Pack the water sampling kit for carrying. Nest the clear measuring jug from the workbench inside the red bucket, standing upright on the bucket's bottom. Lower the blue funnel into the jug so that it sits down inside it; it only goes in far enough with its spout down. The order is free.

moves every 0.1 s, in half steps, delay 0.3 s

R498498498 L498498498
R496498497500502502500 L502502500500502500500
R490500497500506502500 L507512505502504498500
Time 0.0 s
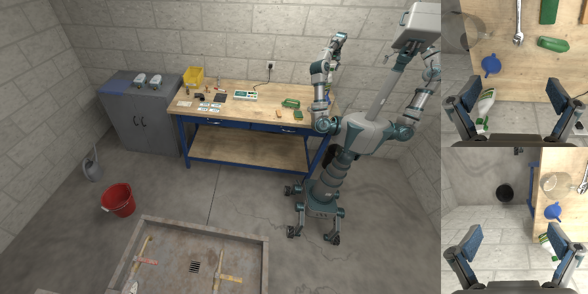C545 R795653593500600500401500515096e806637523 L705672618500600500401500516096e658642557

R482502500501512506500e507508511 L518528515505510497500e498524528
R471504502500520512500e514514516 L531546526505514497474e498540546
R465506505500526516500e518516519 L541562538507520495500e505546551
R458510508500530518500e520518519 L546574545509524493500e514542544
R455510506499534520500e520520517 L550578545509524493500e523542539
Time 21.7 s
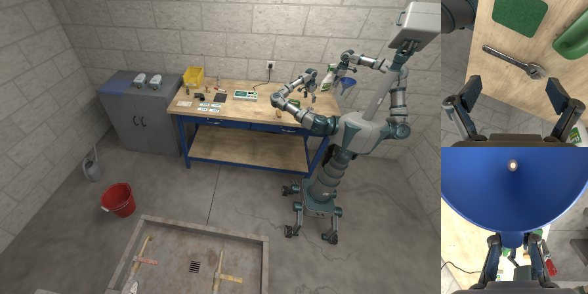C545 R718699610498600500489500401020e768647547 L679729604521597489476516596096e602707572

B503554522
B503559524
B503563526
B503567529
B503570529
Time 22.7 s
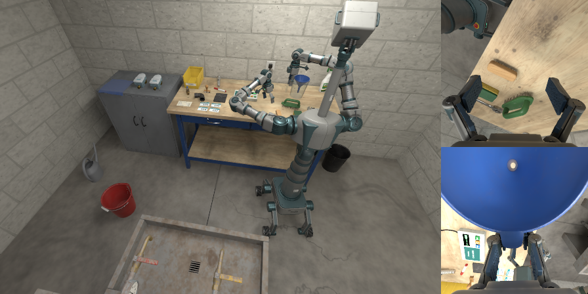C545 R628699616499600500507500400020e692647564 L591729603523597493459516590096e524707557

B503568528
B503564527
B503560525
B503555523
B503549521
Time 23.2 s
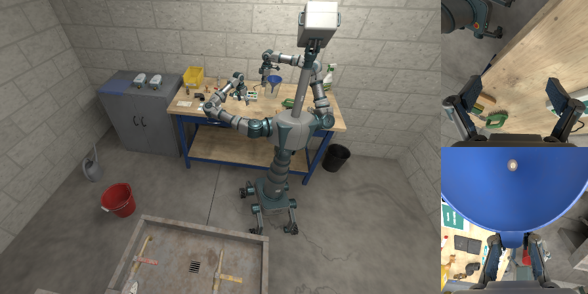C545 R578699612500600500518500402020e647647567 L542729595524597495450517585096e481707543

B502543518
B502538516
B502531513
B501523510
B501515506
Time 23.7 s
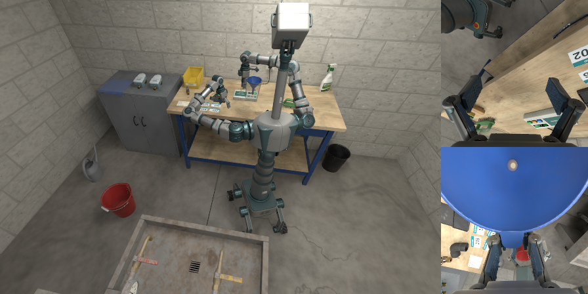C545 R544699606500600500525500403020e617646567 L509729587524597497443517581096e453707530

B501508503
B501503502
B504502504
B508505509
B513510513
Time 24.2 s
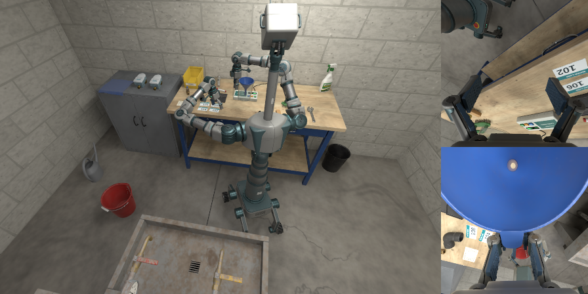C545 R534699604499600500528500404020e608646566 L500729584524597498442516579096e445707527

B517514518
B521517522
B525519527
B528521530
B532523534
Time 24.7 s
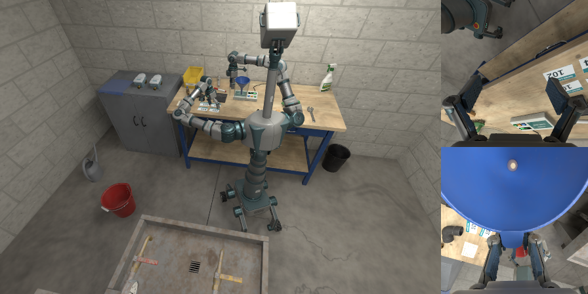C545 R522699607499600500533500406020e595647573 L489729585524597499437516576096e435707524

B535526538
B539529542
B542532545
B544534548
B547537552
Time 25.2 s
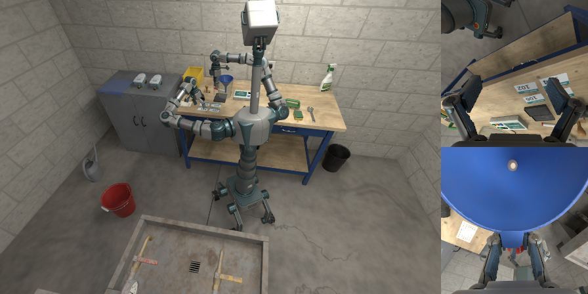C545 R489699612499600500545500411020e566647588 L459729586524597502428516567096e414707517

B549539554
B552541557
B553542558
B555543560
B556544561
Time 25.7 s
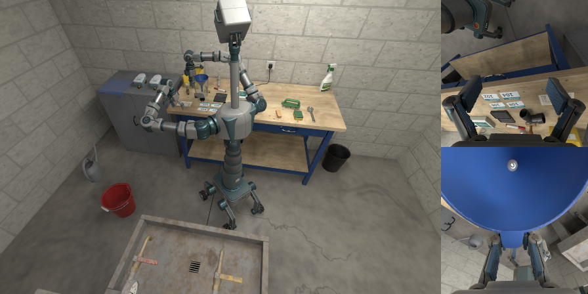C545 R440699610499600499562500421020e520647602 L416729579523597507416516552096e385707503

B557545563
B558546564
B558546564
B559547565
B559548566
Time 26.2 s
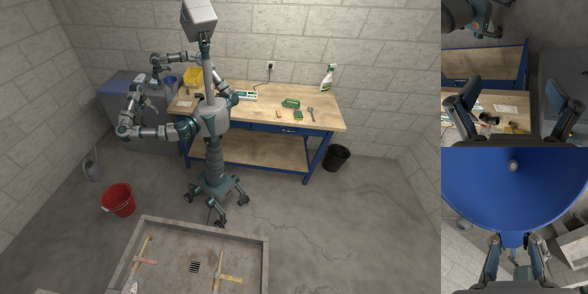C545 R383699597500600499578500438020e464647607 L367729561521597512406516531096e355707480

B558547564
B559547564
B557545563
B556544562
B555544561
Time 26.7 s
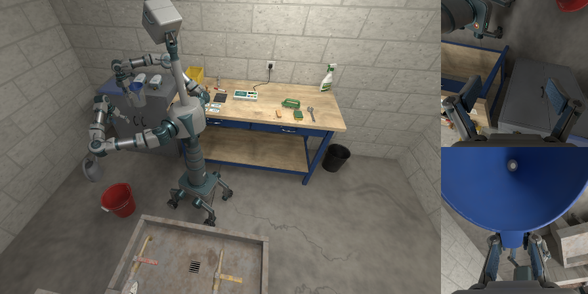C545 R329699568500600499591500458020e404647598 L322729529517597517402516507096e329707448

B553542558
B552541557
B549538554
B547537551
B544534548
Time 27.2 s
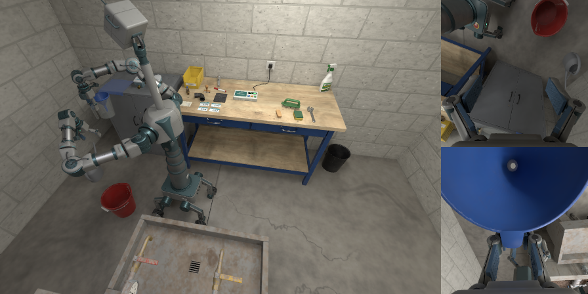C545 R286699531500600499598500480020e354647577 L288729491513597520402516485096e314707414

B541532545
B538529542
B535527539
B532524535
B528521530
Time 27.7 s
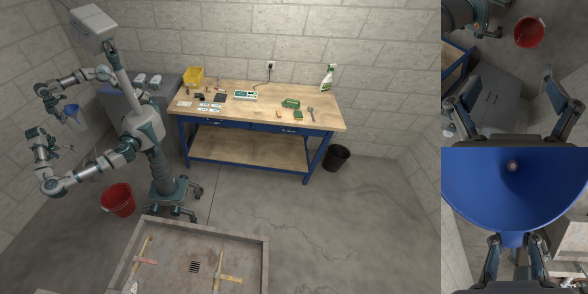C545 R260699495500600499600500497020e317646554 L268729457509597523407516468096e307707386

B525518526
B521515522
B517512518
B512509514
B508506509
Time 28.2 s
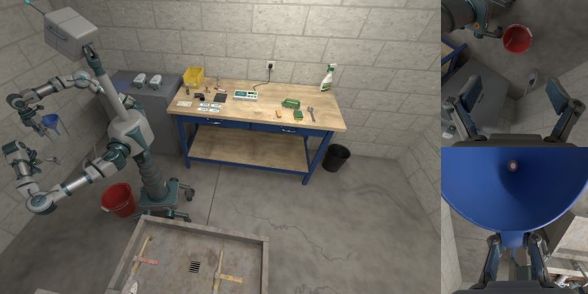C545 R246699471500600499600500508020e297646536 L259729434507597523411517458096e305707368

B504503505
hold
hold
hold
hold
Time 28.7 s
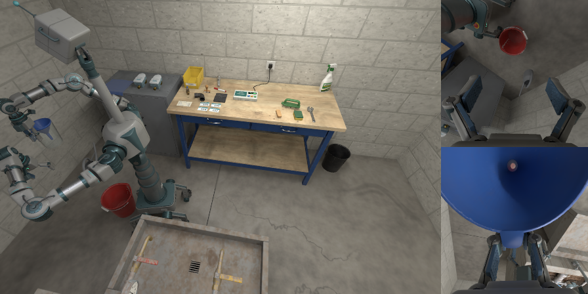C545 R243699464500600499599500512020e292646531 L257729428506597524412516455096e305707363

hold
hold
hold
hold
R504498503
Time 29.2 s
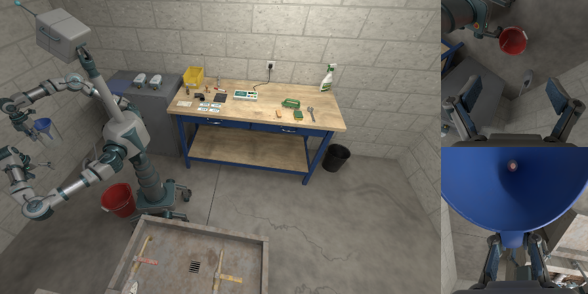C545 R243699465500600499599500512020e292647530 L258729428506597523412516455096e306707363

R505508507500498500500
R509522511500494500500
R512544518502486500500
R517566523502480500500
R520586529502476500500
R522598533502474500500
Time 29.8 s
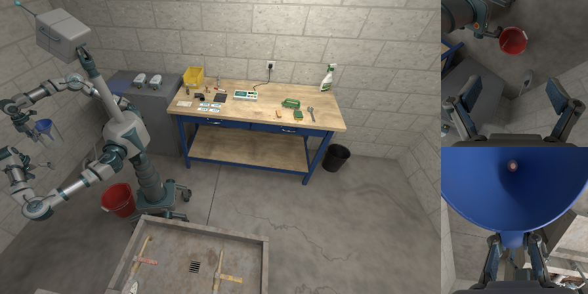C545 R244703466500600499599500515020e291647533 L258729428506597524412516455096e306707363

R522602533502472500500
R524602534500472500500
R524602534500472500500
R524604534502472500500
R524602534502474500500
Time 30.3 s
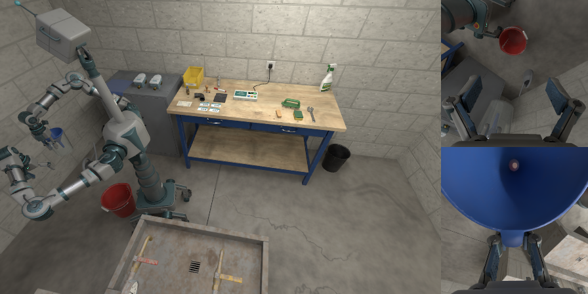C545 R249729473500600500593500538020e286651542 L258729428506597524412516455096e306707363

R524600532502474500500
R524602532502472500500
R524602534502472500500e458560510
R522602533500472500500e450580525
R522602533500472500500e449596533
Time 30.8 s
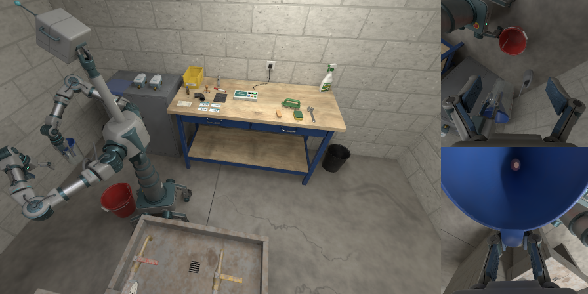C545 R255758481500600500580500561020e278660545 L258729428506597523412516455096e306707363

R522602533502474500500e453606536
R524602534502474500500e458618539
R522602531500472502500e468620542
R522602533500472502500e480620540
R522604533500472500500e489616533
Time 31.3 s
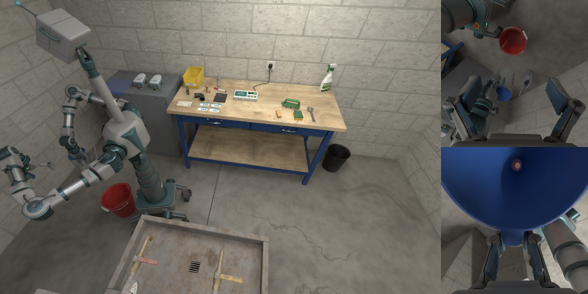C545 R261787489501600501561499579020e266686554 L257729428506597523412516455096e306707363

R522600531500474502500e500614532
R526604532502474500500e506612531
R518594531502474502500e511592522
R517576524500480502500e514572518
R514552518500486502500
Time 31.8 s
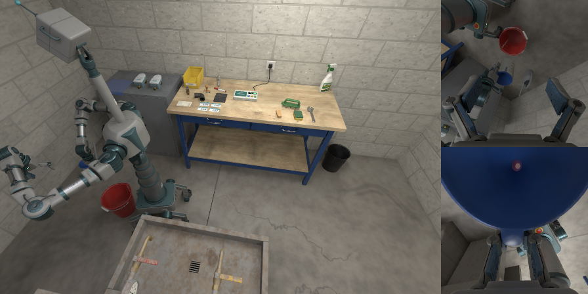C545 R267815497500600500538500592020e264717564 L258729428506597523412516455096e306707363

R509528511500492500500
R503512506500496500500
hold
hold
R502494500500500502500
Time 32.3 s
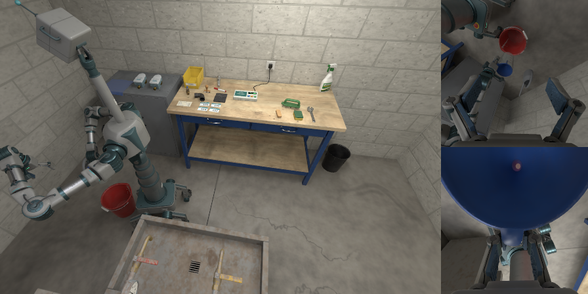C545 R270832502501600500525500597020e267728566 L258729428506597523412516455096e306707363

hold
R502496502
hold
R502502502e503520508 L502502502e494514503
R502512500e509546519 L502514502e489532505
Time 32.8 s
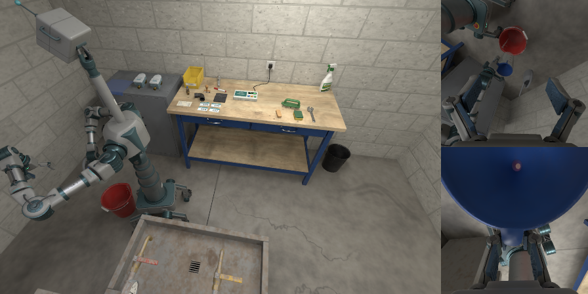C545 R270832502500600500524500597020e267728566 L258729428506597523412516455096e306707363

R504524503e511564524 L502526502e487548506
R502534502e509572521 L500534502e485558506
R504544503e509580519 L502544502500500498500e483564504
R502550500500500500500e512584518 L502550502e485566504
R502548500e510578514 L501548504e488562502
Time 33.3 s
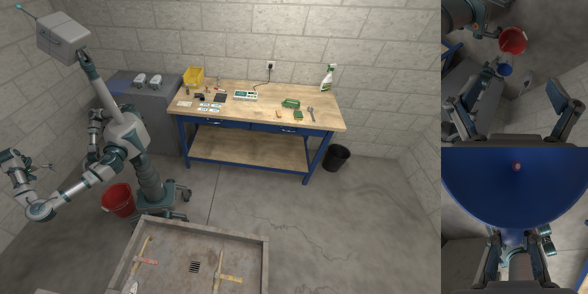C545 R271838502500600500524500597020e269740571 L257735428506597523412516455096e304716363

R502542502e507568511 L502542502e488556502
R504538503e503564510 L502538502e488552502
R504538501e503564508 L502538502e486554502
R504536501e501564508 L502536502e486554502
R500536500e501562508 L502538502e486554502
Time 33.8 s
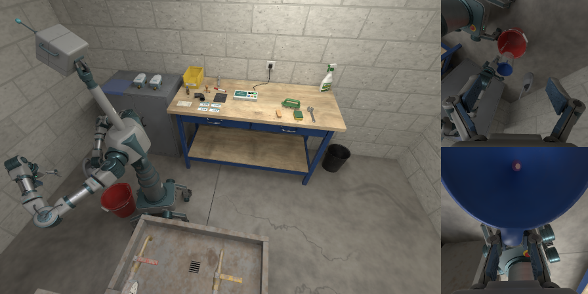C545 R271851502501600500524500597020e271760575 L257748428507597524412517455096e302732363

R502540502500500500500e503564506 L502540502e486554500
R502540502e503564506 L502540502500500498500e486554500
R502538500e503564506 L502538500e486552500
R502536500e501562506 L504536501e486552500
R502536500e501562506 L504536503e486552500
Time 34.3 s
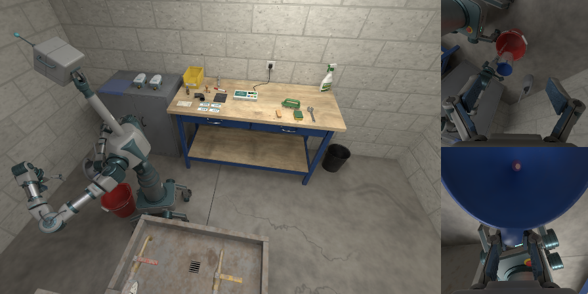C545 R271862502502600500524500597020e272777577 L257760428507597524412518455096e299746363

R502538502e503564506 L502538502e484554502
R502538500e503564506 L502538502e484554502
R500538500e503566505 L502536502e484552500
R500538500e505568505 L504536503e484554500
R500538502e507568505 L502538500e484554500
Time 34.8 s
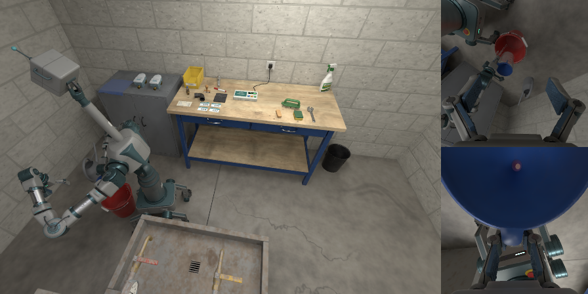C545 R271873502501600500524500597020e273795579 L257771428508597524412518455096e296760362

R500534502e505566505 L502536502e484552502
R500532500e507568505 L504532503500500502500e482552502
R498528500500500502500e507568505 L504526503e480548501
R498520500e510560503 L504518501e482538502
R496508499501500504500e512542502 L504506501e488520502
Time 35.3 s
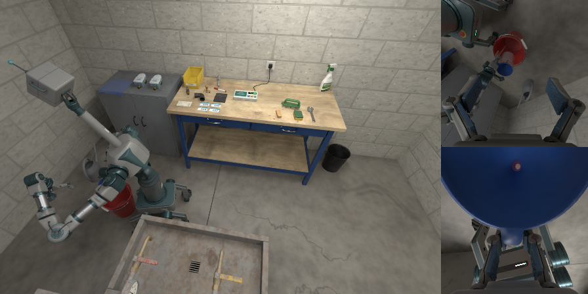C545 R271884502502600500524500597020e274813581 L257781428507597524412517455096e292774362

R498498500e512522500 L504496503500500502500
R502496500 L504496503
hold
hold
hold
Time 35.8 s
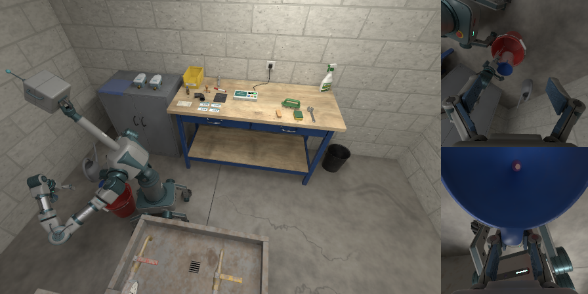C545 R270886502500600500524500597020e277822582 L258783428506597524412516455096e289778362

hold
R502508502
R500524502500500502500
R498550502499500504500
R496570501
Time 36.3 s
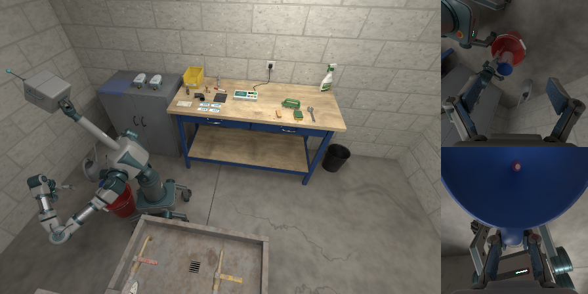C545 R270888502500600500524500597020e277822582 L258784428506597524412516455096e290779362

R497588504501500506500
R497598504
R500602502501500506500e518530470
R500600502499500506500
R500598500499500506500
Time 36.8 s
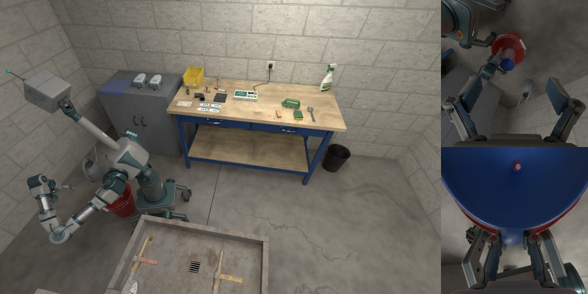C545 R269908503497600501524500597020e282829578 L258784428506597524412516455096e290779362

R502596500
R500596502501500506500
R500594502
R502582500e517524446
R502568500499500504500e513518447
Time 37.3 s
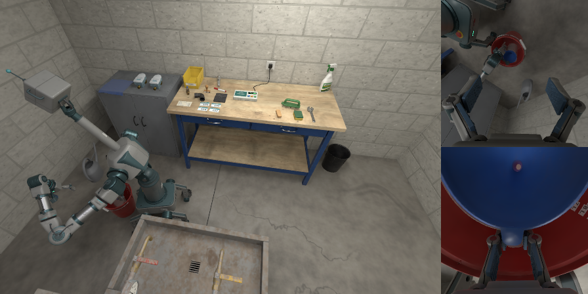C545 R269936503494600501524500597020e288837567 L258784428506597524412516455096e290779362

R500554500e514516454
R500542502
R500532500
R500522500
R500512500
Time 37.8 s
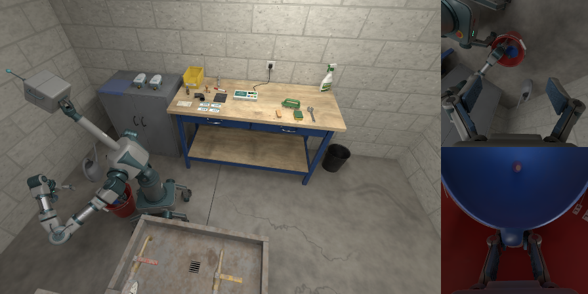C545 R269955503493600502524500597020e292843555 L258784428506597524412516455096e290779362

R502504500
hold
hold
hold
hold
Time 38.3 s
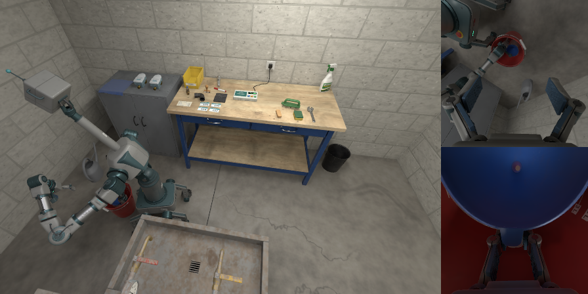C545 R269959503492600501525500597020e294844551 L257784428506597524412516455096e290779362

hold
R498496500
R498496498
R498496498
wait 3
R500498500
R502502500
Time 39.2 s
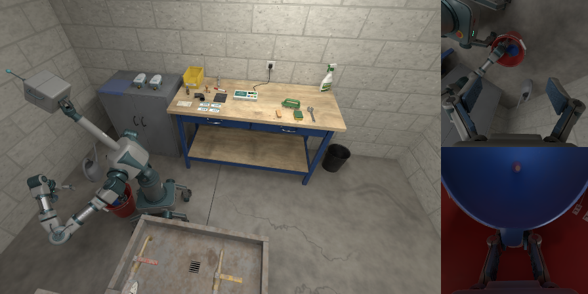C545 R269959502492600502525500597020e293844550 L257784428506597524412516455096e290779362

R502504500
R502504500
R500504500
R500506502
R502494502
hold
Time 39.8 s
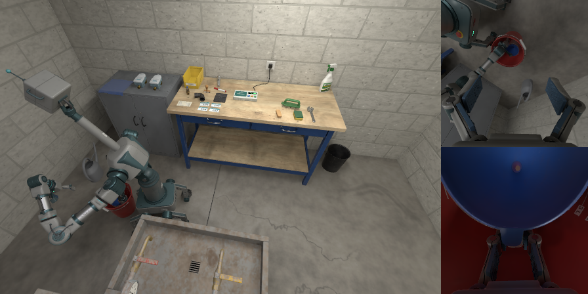C545 R269961502492600502525500597020e294844548 L257784428506597524412516455096e290779362

hold
hold
hold
hold
R500496500500500500530
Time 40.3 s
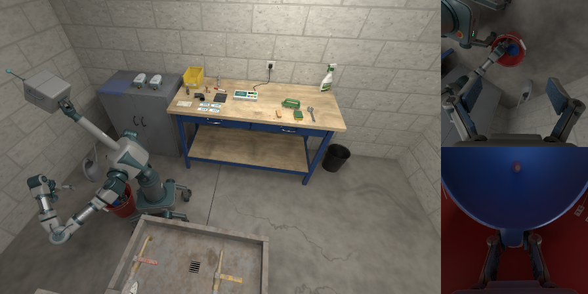C545 R269961502492600502525500597020e294844548 L258784428506597524412516455096e290779362

hold
hold
hold
hold
hold
R504498501
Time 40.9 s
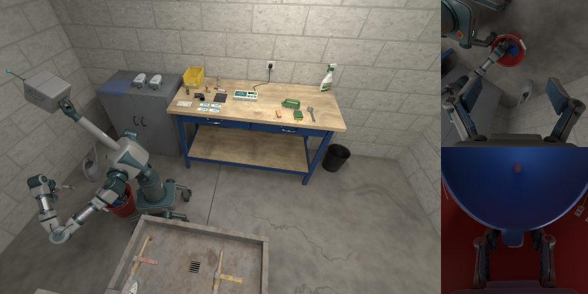C545 R269960502493600502525500597051e294844548 L258784428506597524412516455096e290779362

R514496498499500496500
R521488495497500492500
R517466496497500490500
R506438499497500490500
R500410502
R496392501
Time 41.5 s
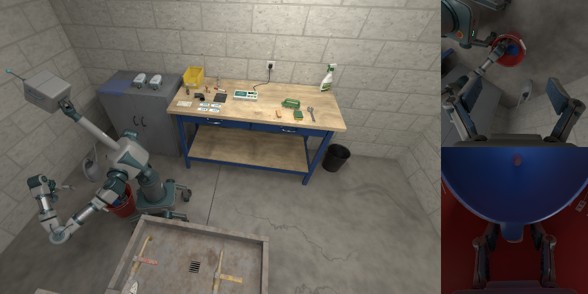C545 R272959502497600501525500597051e293844552 L258784428506597524412516455096e290779362

R494386503e467464562
R490384503
R490384503
R492384501
R496384501
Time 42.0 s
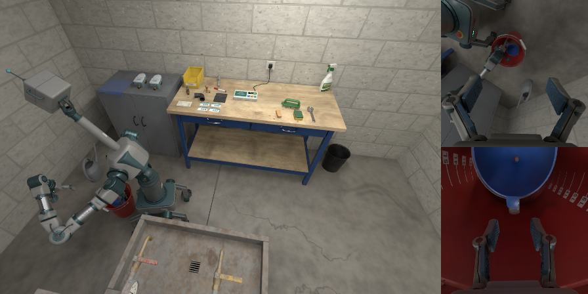C545 R271933502500600499524501597051e286835570 L258784428506597524412516455096e290779362

R498388502e472466526
R500404502e473470519
R500430500e481478509
R500462500
hold
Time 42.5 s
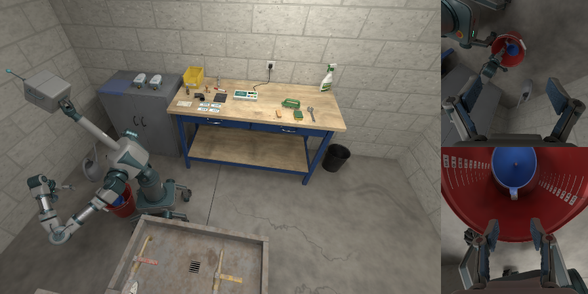C545 R270904502500600499524501597051e280826580 L258784428506597524412516455096e290779362

hold
hold
hold
hold
hold
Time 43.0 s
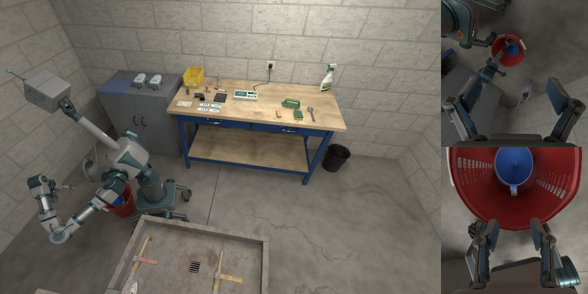C545 R270897502500600500524500597051e279825580 L257784428506597524412516455096e290779362

hold
hold
hold
hold
hold
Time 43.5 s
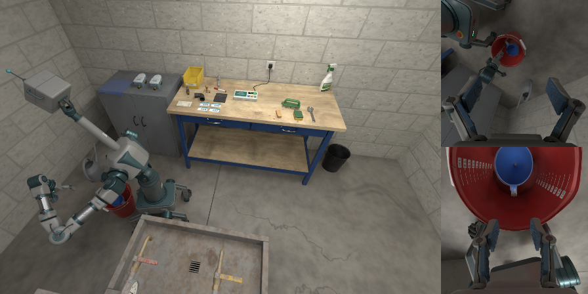C545 R269897502500600500524500597051e279825580 L258784428506597524412516455096e290779362

hold
hold
hold
hold
hold
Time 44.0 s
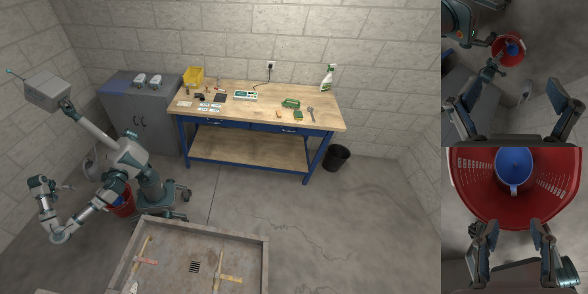C545 R269897502500600500524500597051e279825580 L258784428506597524412516455096e290779362

done
